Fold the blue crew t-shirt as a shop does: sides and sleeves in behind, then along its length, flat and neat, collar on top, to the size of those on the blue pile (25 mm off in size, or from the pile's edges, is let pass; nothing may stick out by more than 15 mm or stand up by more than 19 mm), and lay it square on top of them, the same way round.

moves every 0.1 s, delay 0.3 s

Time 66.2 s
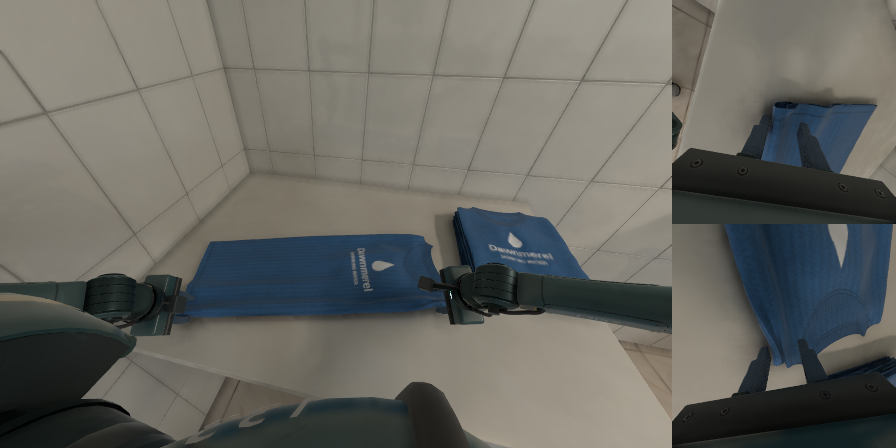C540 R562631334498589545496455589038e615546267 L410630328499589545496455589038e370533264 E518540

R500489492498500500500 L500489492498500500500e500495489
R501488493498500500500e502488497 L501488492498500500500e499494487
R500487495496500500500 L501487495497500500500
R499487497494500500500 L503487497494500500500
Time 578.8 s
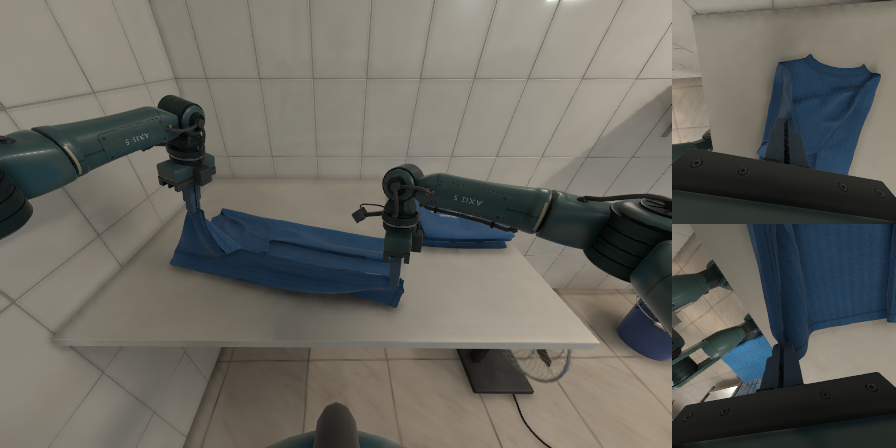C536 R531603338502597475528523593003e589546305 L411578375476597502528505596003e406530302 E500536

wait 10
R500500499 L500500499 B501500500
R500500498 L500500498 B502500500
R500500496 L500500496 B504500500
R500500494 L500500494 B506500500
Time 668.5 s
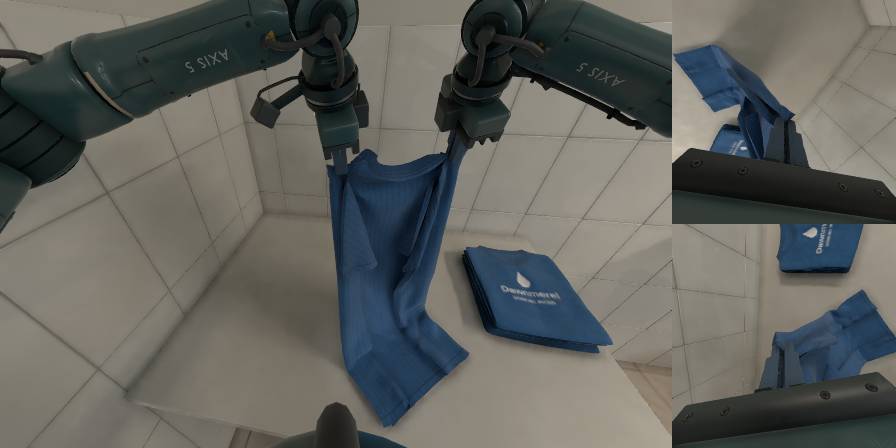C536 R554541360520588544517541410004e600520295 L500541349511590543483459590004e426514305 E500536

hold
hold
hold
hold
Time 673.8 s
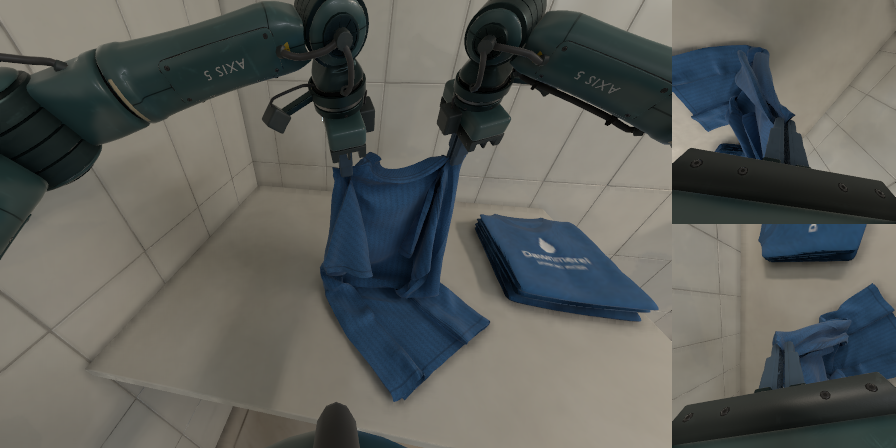C536 R558545364517588543518540410004e601523295 L504545353509590543481459589004e431516307 E500536

R516514519500497502500 L516514517500498501500
R515514519500497502500 L516514517
R515513518500498502500 L515513516500498501500
R514512517500498501500 L514513514
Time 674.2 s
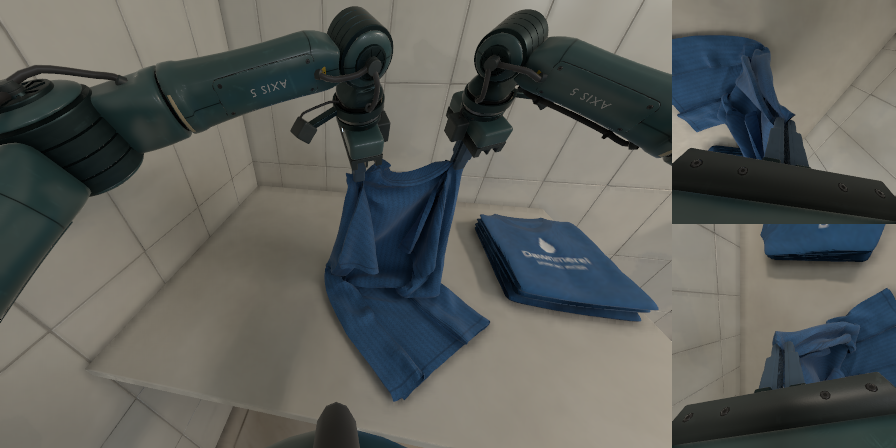C536 R564551372513589543520540411004e603527295 L510551360507590543480459589004e441519309 E500536

R512511516500498501500 L513511513500499500500
R510510514500498501500 L511509512500499500500
R509508511500499501500 L508508510500498501500
R505504506 L505505505
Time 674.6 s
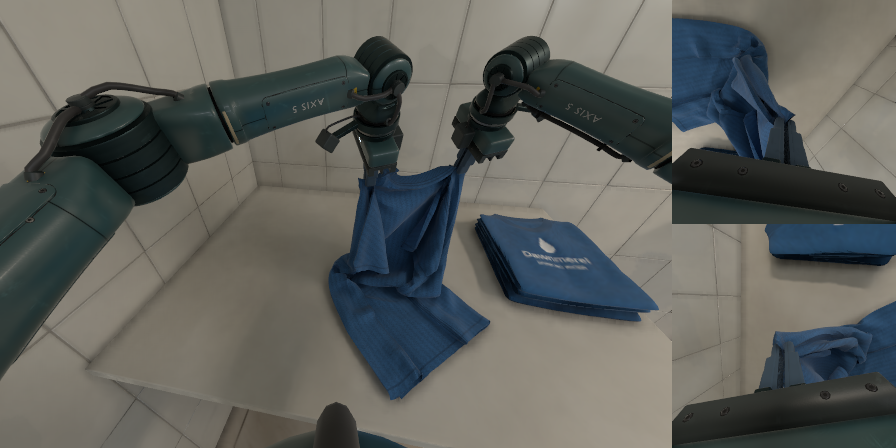C536 R571556380509590543522540411004e603530296 L517557367505590542478459589004e451522309 E500536

hold
hold
R500499500
hold
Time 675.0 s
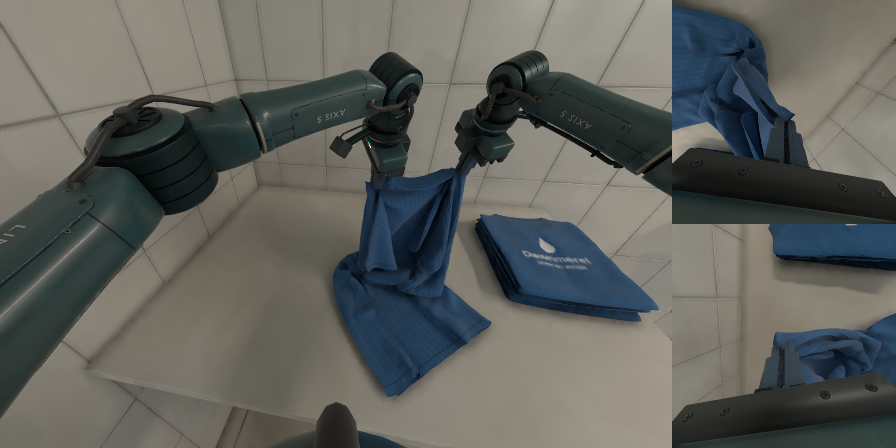C536 R574559384507590543523541411004e602531296 L520559370503591542477459588004e455523308 E500536

hold
B506502507
B519507521
B533512536
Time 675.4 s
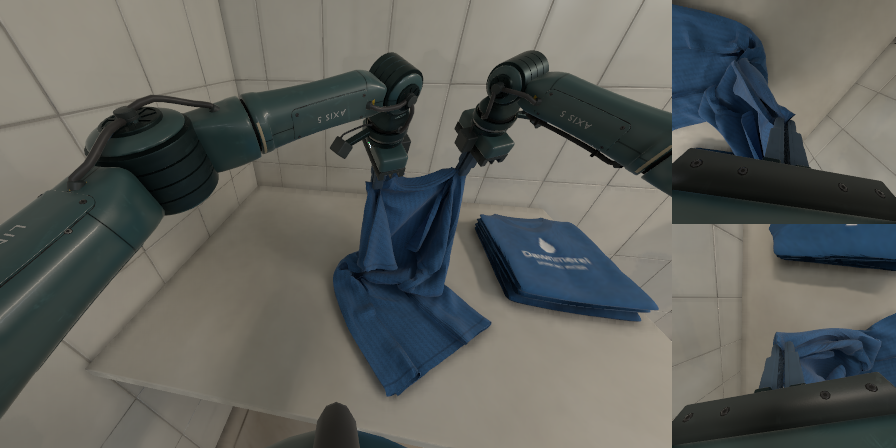C536 R574559384507590543523541411004e602531297 L520559370503591542477459588004e455523309 E500536

B541516546
B541516546
B533512536
B518506520
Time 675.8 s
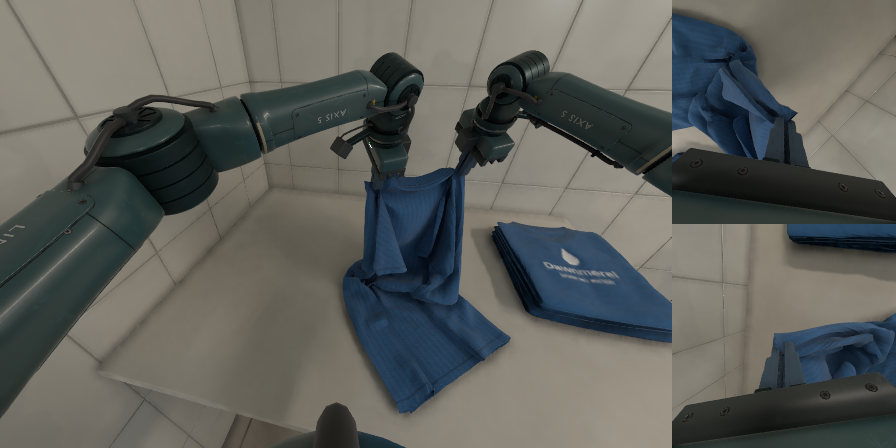C536 R574559384507590543523541412004e599531301 L520559370503590543477459588004e452523310 E500536

hold
hold
hold
hold
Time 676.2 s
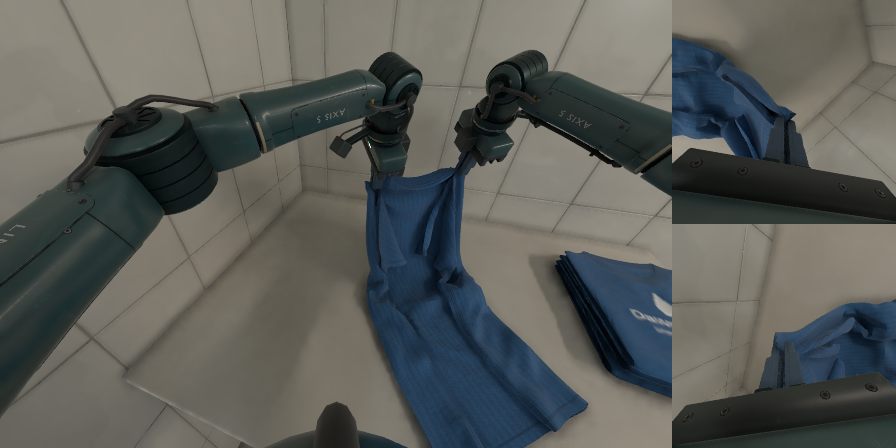C537 R574560384508590543523540411004e602531296 L520559370503591542477460589004e456523308 E500536

hold
hold
hold
hold
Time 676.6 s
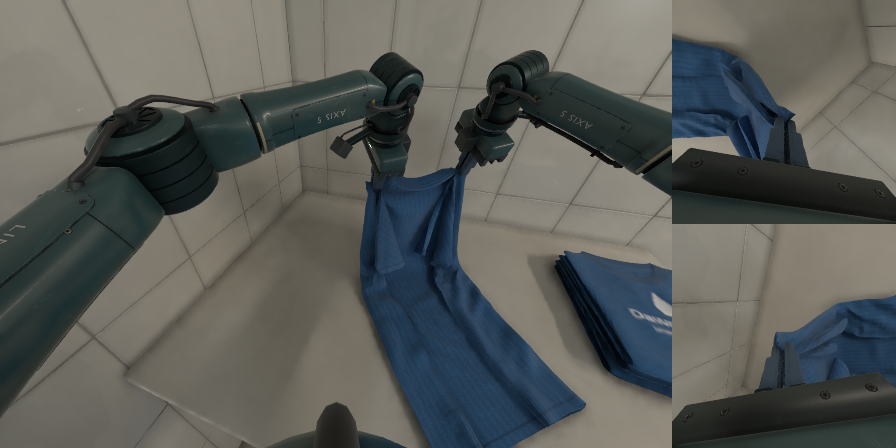C536 R574559384507590543523541411004e602531296 L520559370503591542477459588004e455523308 E500536

hold
hold
hold
hold
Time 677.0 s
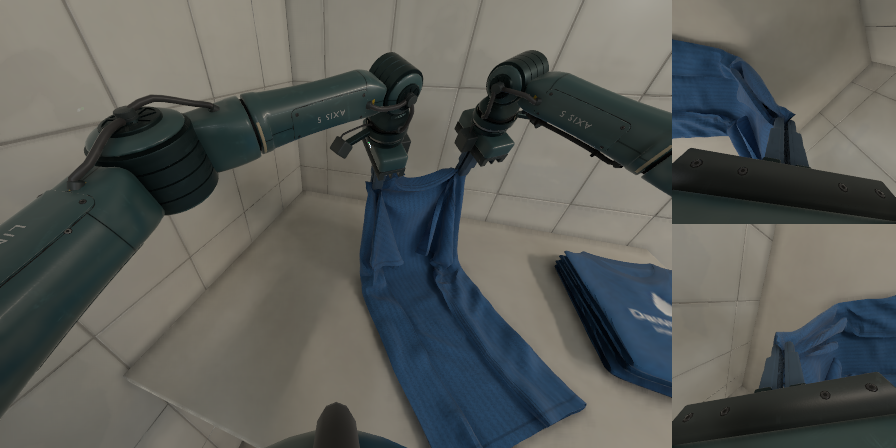C536 R574559384507590543523541411004e602531297 L520559370503591542477459588004e455523309 E500536

hold
hold
hold
hold
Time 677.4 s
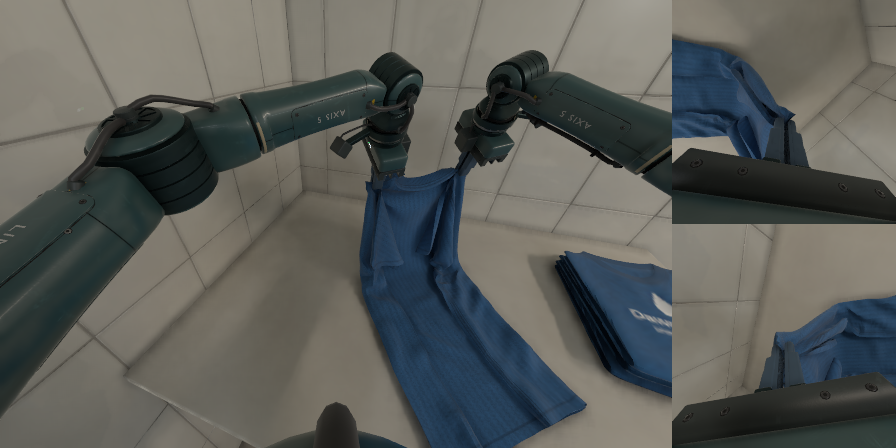C536 R574559384507590543523541411004e602531297 L520559370503591542477459588004e455523309 E500536

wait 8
R498505504 L498505503
R495510508501499500500 L496510506501499500500
R493513510502498501500 L494513508502498500500
R494514511502498501500 L494514508502499501500
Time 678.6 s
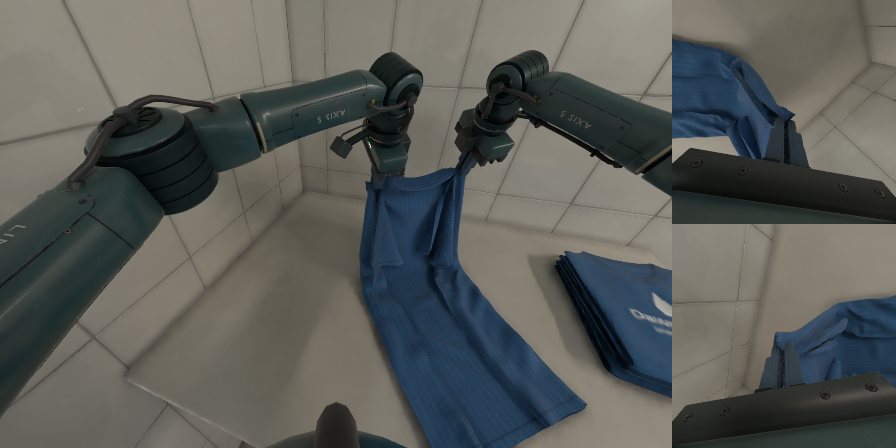C536 R574559384507590543522541411004e601531297 L520559370503590542477459588004e455523309 E500536

R493515512502498501500 L494516509502499501500
R492518513502498501500 L493517511502498501500
R491519514503498501500 L492519511502498500500
R491520514503498501500 L492520511503498500500
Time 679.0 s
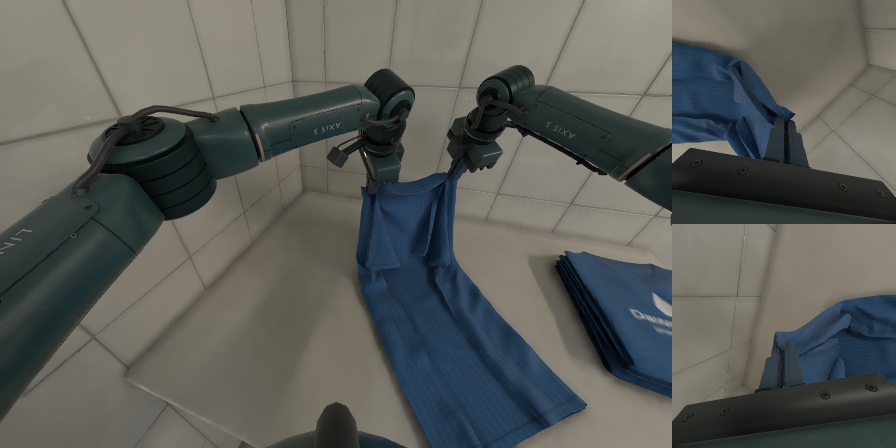C536 R571565389505589545524543413004e599534299 L517565374502589545476457587004e454527310 E500536

R490520515503498501500 L491521512503499501500
R490521515503498501500 L491522512503499501500
R490522516504498501500 L491523512504498501500
R490523515504499502500 L491523512504498501500
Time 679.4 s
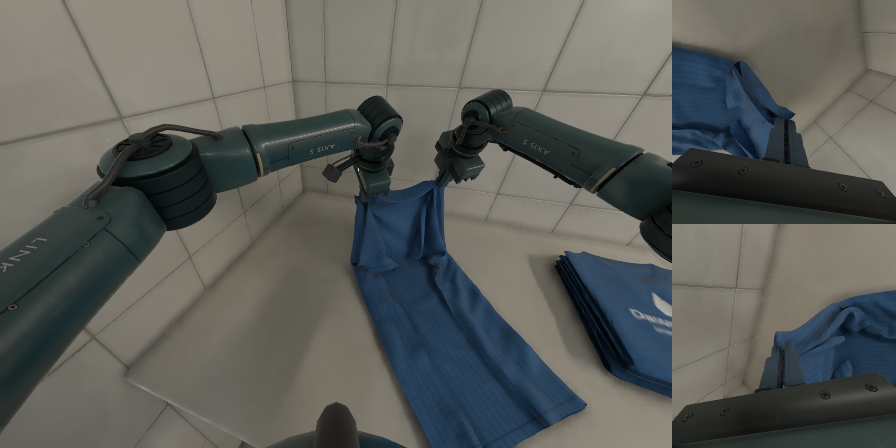C536 R567574395503587549526546415004e596539302 L514574379500588548474454585004e452531311 E500536

R489524515504499502500 L491523512504499501500
R489524515504498502500 L490524512504499501500
R489524515504498502500 L490524513504498501500
R490524514504498502500 L490524512504498502500
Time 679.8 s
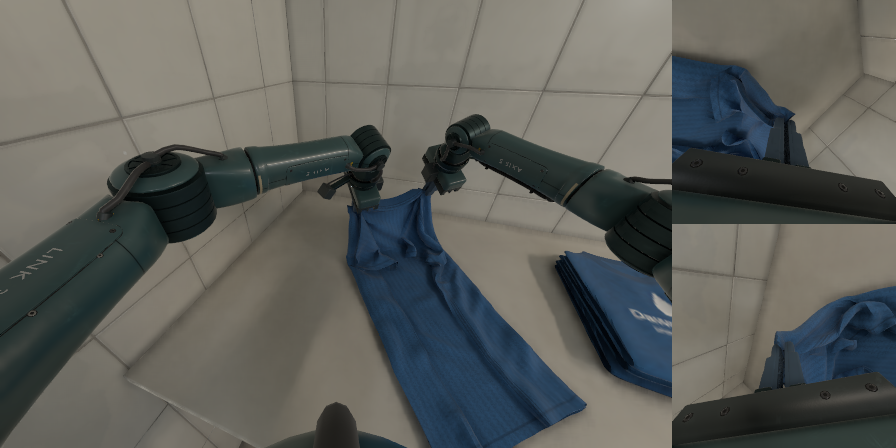C536 R563584402500585553526551418004e591544304 L510584384497585553473449581004e451537311 E500536

R489523514504498501500 L491523511504499502500
R490523513504499501500 L491524511504499501500
R490523513505499502500 L492523511504499501500
R491522512505499502500 L492522510505499502500
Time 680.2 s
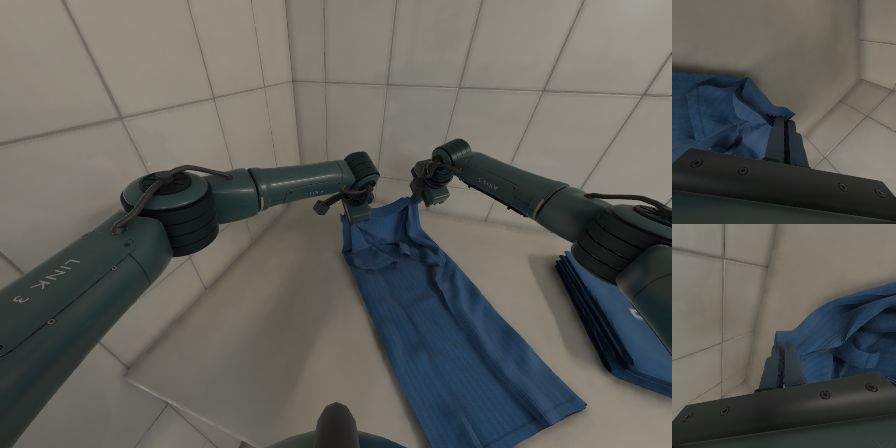C536 R558595408496582558527556422004e585550307 L505595390494582557473443578004e451542312 E500536

R491521511504499502500 L492521509505499502500
R491520510504498502500 L492520508504499501500
R492519509504499502500 L493518507503500501500
R494516509504499502500 L494516507504500501500
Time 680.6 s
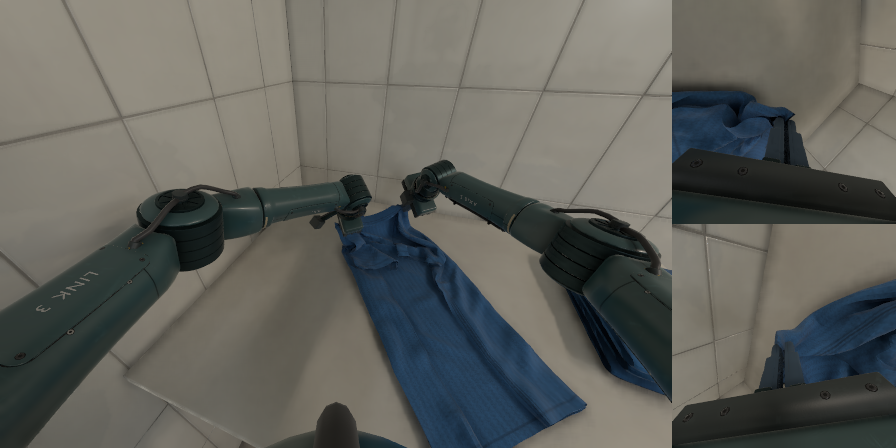C536 R554604414493578563527562426004e578556308 L502605395491577563473438573004e452548311 E500536

R494514507503499501500 L494515506504499501500
R495512506503500501500 L495513506503499501500
R497508503 L498508503
R499503501 L499502501
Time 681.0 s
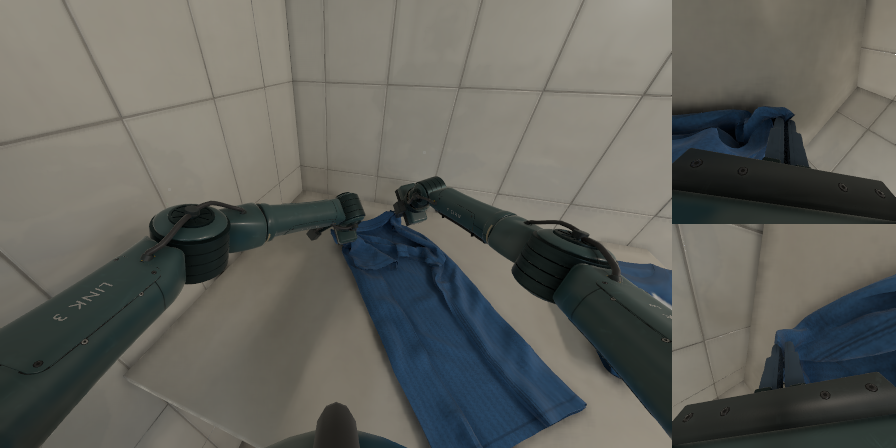C536 R550612418489574567527567430004e571560309 L499612398490574567473433570004e453553311 E500536

hold
hold
hold
hold
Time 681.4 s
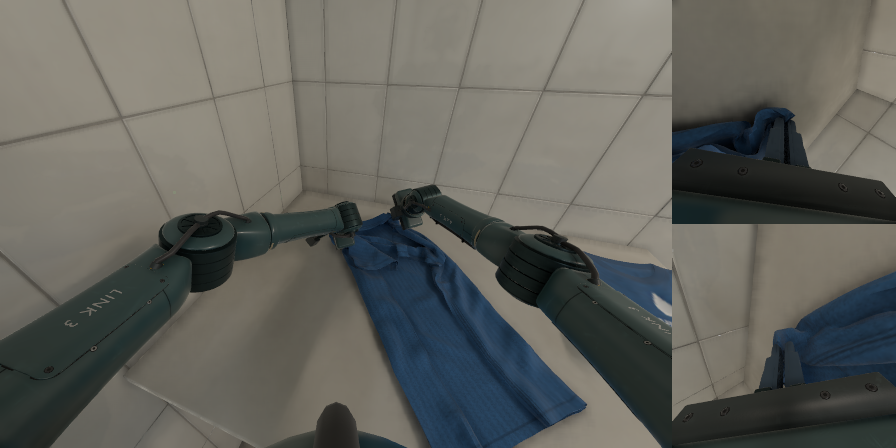C536 R549615419489572568526568432004e569562309 L497615399489572568473432568004e453554310 E500536

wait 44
R500500500500500500530 L500500500500500500531
hold
hold
hold
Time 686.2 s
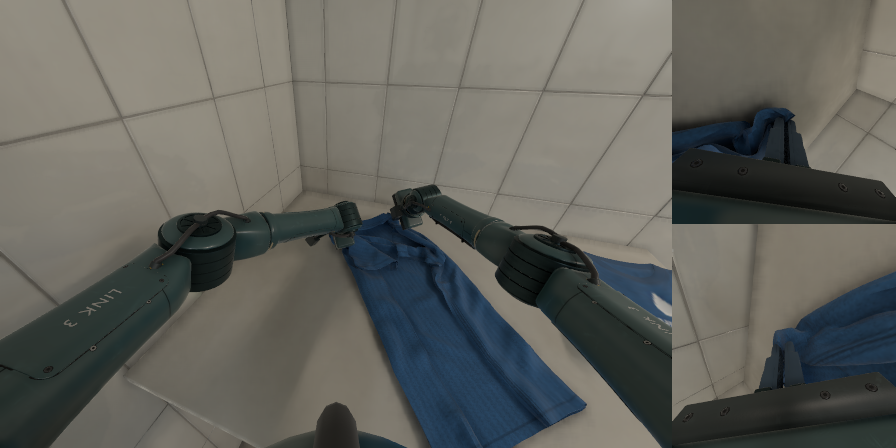C536 R549615419489572568526568432007e569562309 L498615399489573568473432568009e453554310 E500536

hold
hold
hold
hold
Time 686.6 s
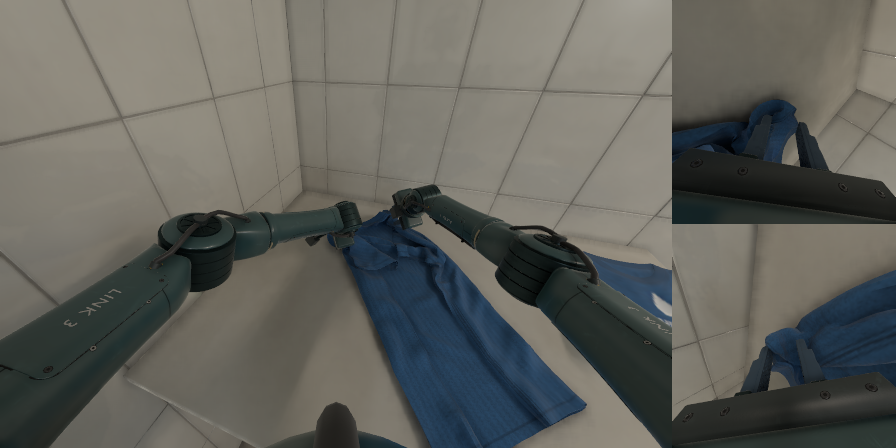C536 R549615419489572568526568432034e569562309 L498615399489573568473432568035e453554310 E500536

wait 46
R500498500 L501499499
R501492497 L502492496
R503484493 L503484492
R505479489499499500500 L504479490
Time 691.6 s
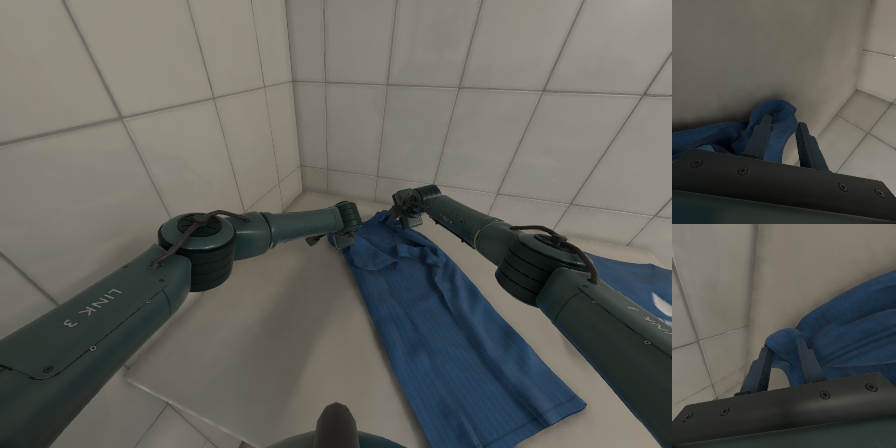C536 R549615419489572568526568432034e569562309 L498615399489573568473432568035e453554310 E500536

R506478487 L505478488499500500500
R507477485498500499500 L507477486497500499500
R508476484497500499500 L508477485497500499500
R509476482495499499500 L509476483495501499500
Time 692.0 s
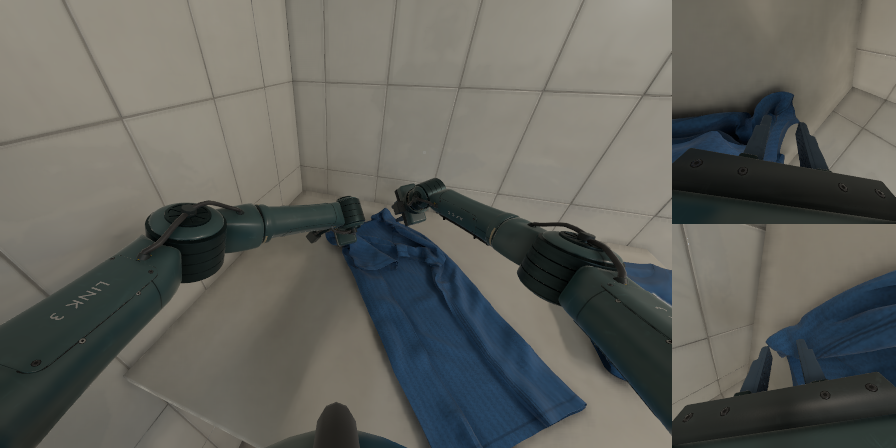C536 R551608416489573568527568431034e580558307 L499608395489573568474432568035e449548312 E500536

R511476481492499499500 L510476481493501498500
R512476479490499499500 L511475481491501497500
R513476478489499499500 L512476480490501496500
R514477477489500498500 L513477479490501496500
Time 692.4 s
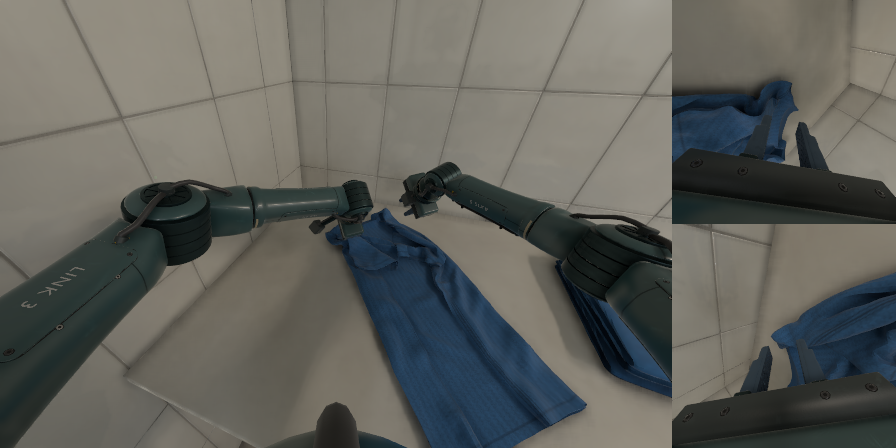C536 R555598408490577563528563428034e590552304 L503597388491577563473437573035e447541312 E500536

R514479477489500498500 L512479479490501497500
R513480476489500499500 L513480478490501497500
R513481476490500499500e510484494 L513481478491501497500e502495499
R513482477490500499500 L512483479491501497500e504492499
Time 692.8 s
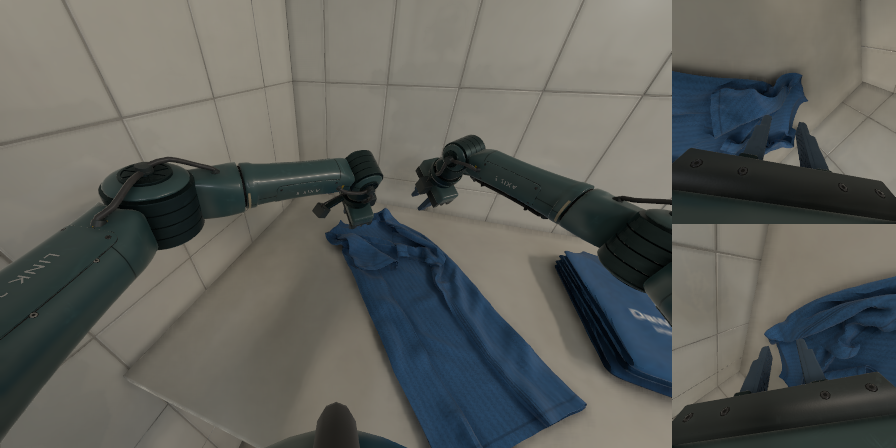C536 R560587398491586550530550419034e595545302 L508587379496586552471450581035e447536312 E500536

R513484478490500499500 L511485480491501497500
R512486478491500500500 L511485481492501498500
R512487479492500500500 L511487481493501498500
R511489481493500500500 L510489483493501498500
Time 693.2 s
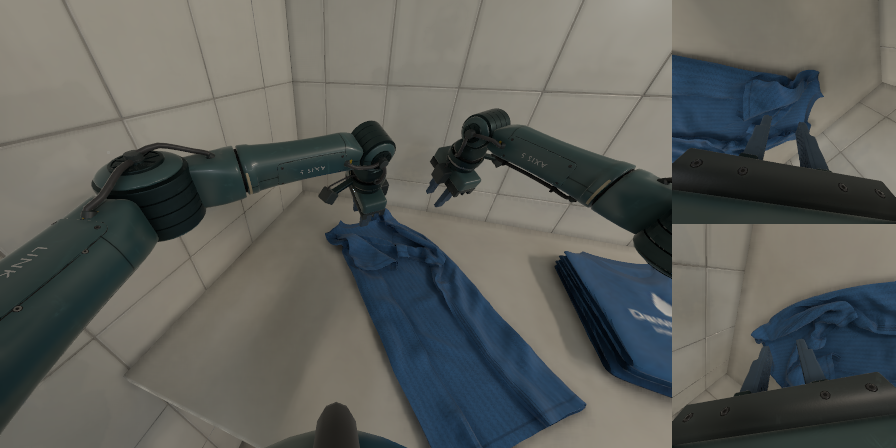C536 R566579388492593536530537412034e599540300 L514579370501592539470463588035e448532311 E500536

R509491484494501499500 L508491485494501498500
R505496491496501499500 L504495492
R501499497498500500500
R500500500 L500500500
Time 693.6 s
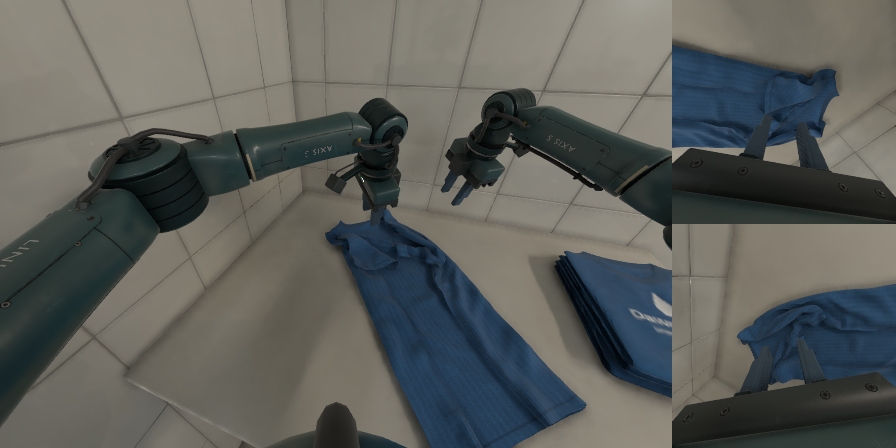C536 R571573379492596526530527408034e603537297 L518574362505596529471474592035e450530311 E500536

hold
hold
L499500500 B500500499
L496501501 B500499497
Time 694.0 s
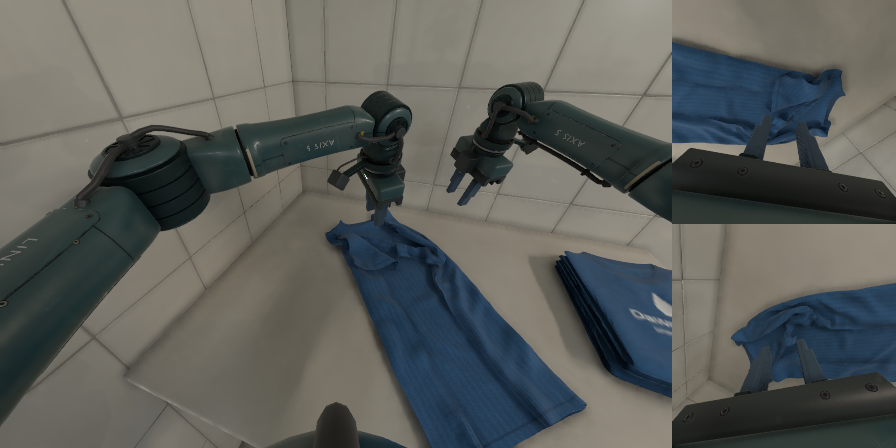C536 R572573377492597523530524408034e602537297 L519573360506596528471475592035e450530311 E500536

L494500501499499500500 B500498496
L492500501499498500500 B500498494
L490500500500498500500 B500498492
L488500500500498500500 B501498490
L486500501500498500500 B501497489
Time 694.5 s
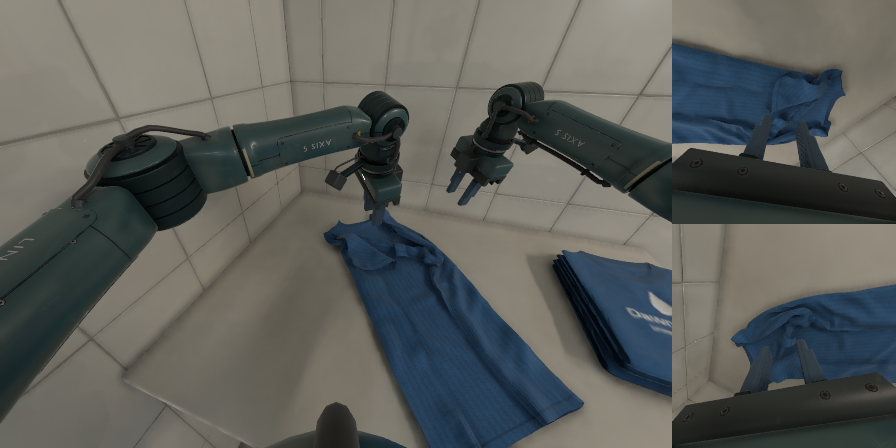C536 R572573377493597523530524408034e603537297 L517573360505596527470476592035e448530311 E500536

L484500501500498500500 B501496488
L482500500500497500500 B501495486
L480500500500497500500 B501495484
L479500500500497500500 B501495483
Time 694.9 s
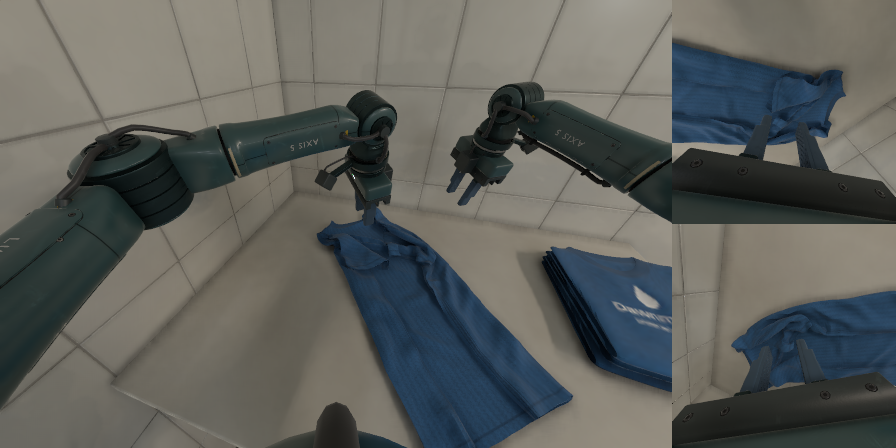C536 R572573377493597523530524408034e603537296 L511573360505596527467476591035e443530311 E500536

L477500499500496500500 B501495482
L476500499500496500500 B501495481
L475500499500496501500 B501494480
L473500498500496501500 B501494479
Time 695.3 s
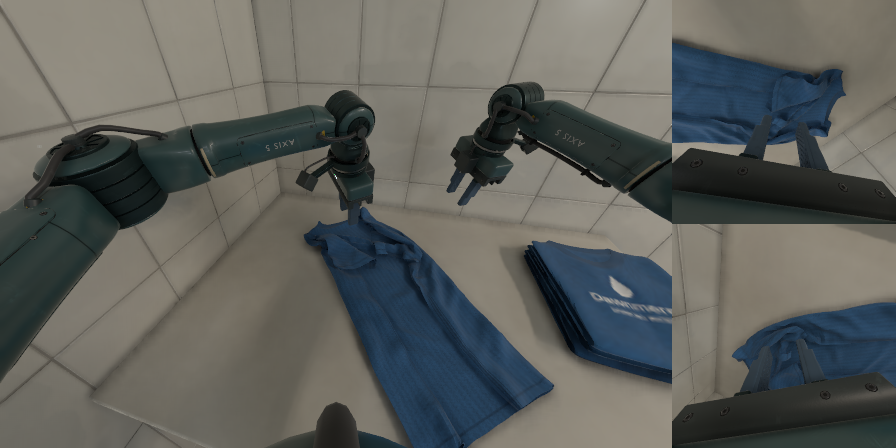C536 R572573377492597523530524408034e603537296 L503573360504596528463476590035e434530311 E500536

L472500498500495500500 B502494478
L471500497500495500500 B502493477
L471500497499495500500 B501493476
L472500496499495500500 B501493476
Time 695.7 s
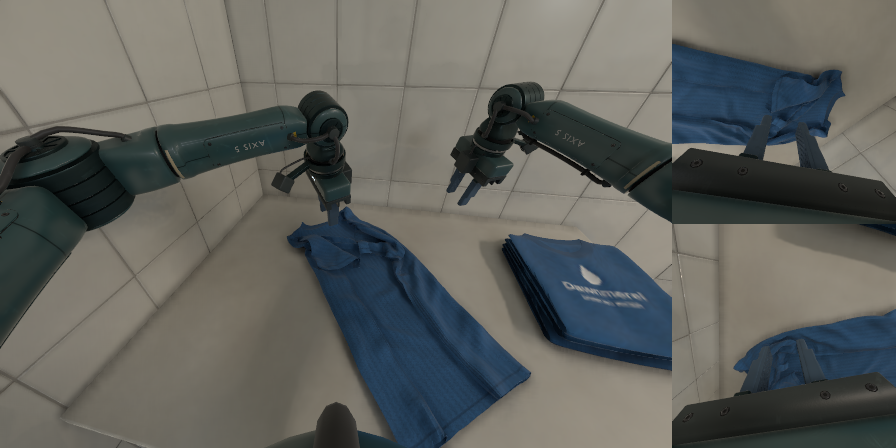C536 R572573377492597523530524408034e603537296 L491573359501596528457475587035e424530310 E500536

L470500495500495500500 B502493476
L469500495500495500500 B502493476
L471500494500495500500 B501493476
L472500493500496500500 B501493477
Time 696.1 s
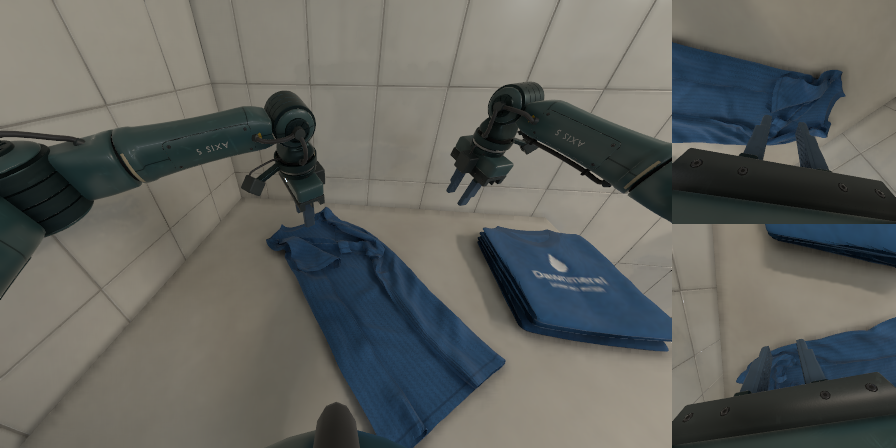C536 R572573377492597523530524408034e604537296 L478573358500596528451476583035e414531307 E500536

L471500493500496500500 B502493477
L471500493499495500500 B502493477
L472500493499495501500 B501493477
L474500492500496501500 B501494478
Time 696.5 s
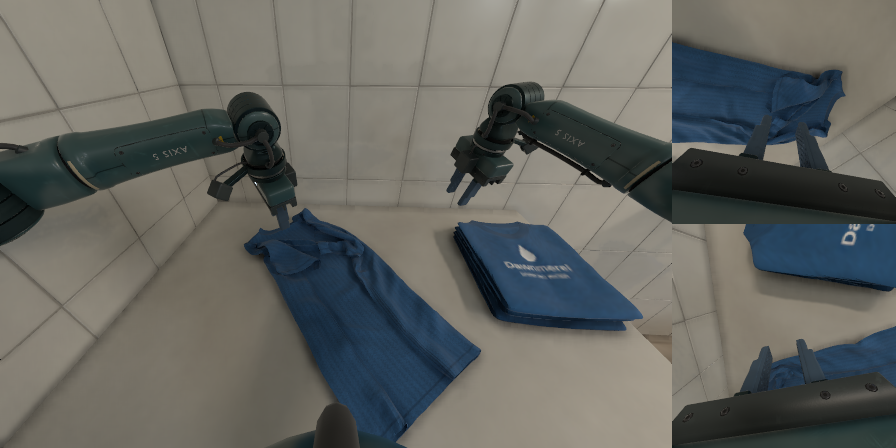C536 R572572377492597523530524408034e603537296 L465573355498596528445475580035e403531302 E500536

L475500492500496500500 B501494479
L475500492500496500500 B501494480
L477500492500496500500 B501494480
L479500492500496500500 B502495481
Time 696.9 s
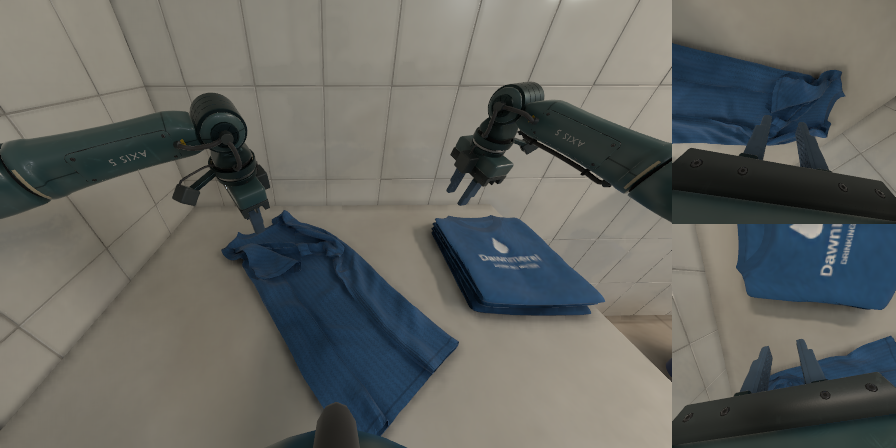C536 R572573377492597523530524408034e603537296 L453573352495596528440475576035e394532295 E500536

L480500493500496500500 B502495483
L482500494500497500500 B501495485
L484500493500497500500 B500496486
L485500493 B501497487
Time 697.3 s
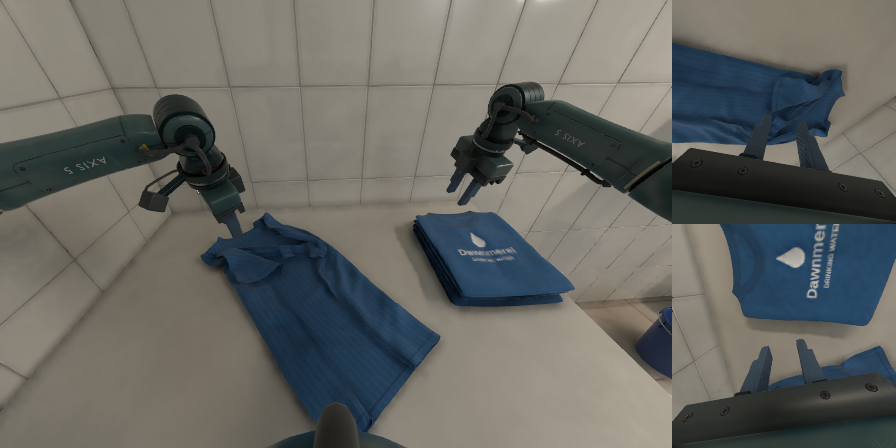C536 R572573377492597523530524408034e603537297 L443573348494596527435476572035e387533289 E500536

L487500495499498500500 B501497489
L489500496499498500500 B501497491
L491500496500498501500 B500497492
L493500496 B500498493
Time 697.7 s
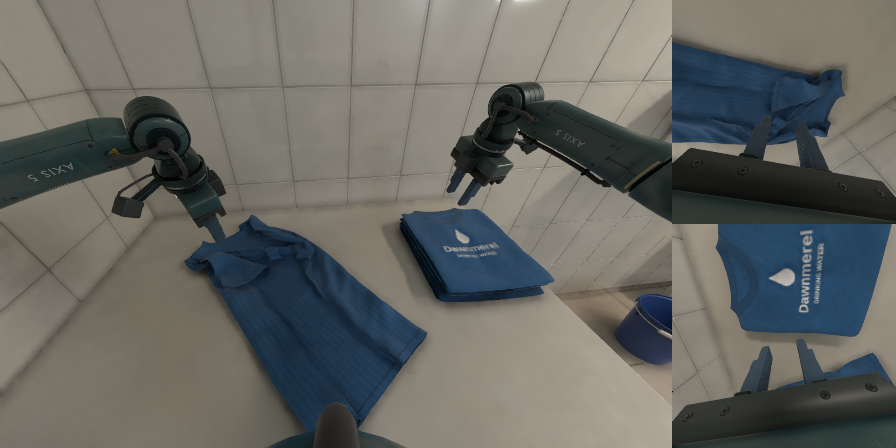C536 R572572377492597523530524408034e603537297 L436573345493596527432476569035e383534285 E500536

L495500498500499500500 B500499495
L497500499e498497497
hold
hold
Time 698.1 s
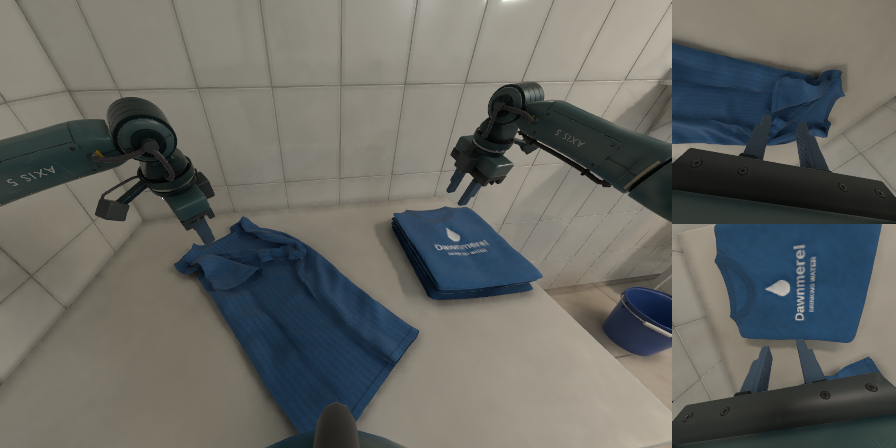C536 R572573377492597523530524408034e602537297 L433573343492596527431475568035e381534282 E500536

L500500500
hold
hold
L499501503500502501536
L498502506500505502500
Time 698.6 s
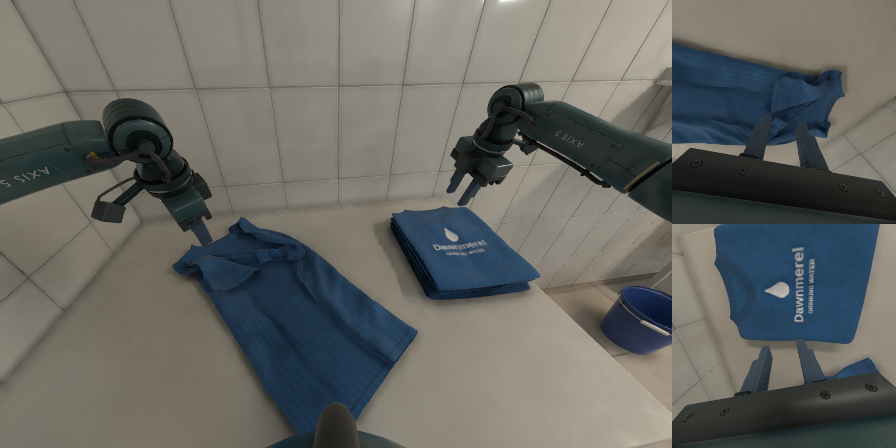C536 R572573377493597523530524408034e602537297 L432573343492596526430476567035e380534281 E500536

L498503508499507502500
L497503509499508502500
L497504510499508503500
L496504511499509503500
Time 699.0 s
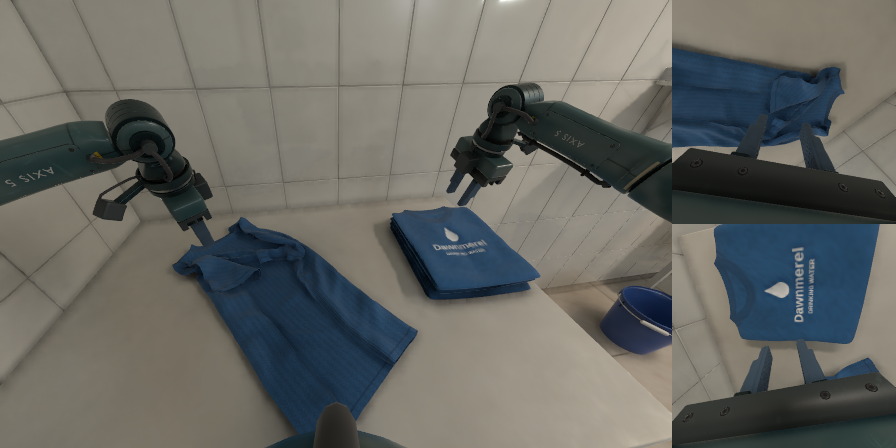C536 R572573377493597523530524408034e603537297 L432574345492596526435475572054e381534282 E500536

L496505512499511503500
L496505513500511504500
L496505514500512504500
L495506515499513504500
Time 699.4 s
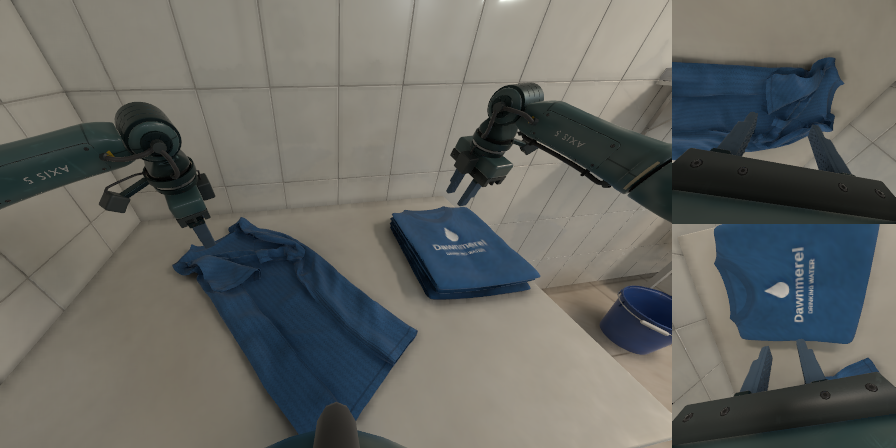C536 R572573377493597523530524408034e602537297 L430576350491596526448473581071e382535284 E500536

L495507515499513504500
L495507515499513505500
L495507515499514505500
L495508515499515505500
